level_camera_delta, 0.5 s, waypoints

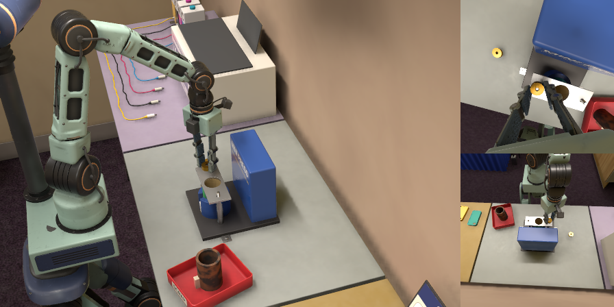R -129 1140 1481, 0 100 -1, 76 0 -65, 32. Base. Camera 1279, -3 60 80, 100 5 0

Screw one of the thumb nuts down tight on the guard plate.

R501500500500513499515 B500500500
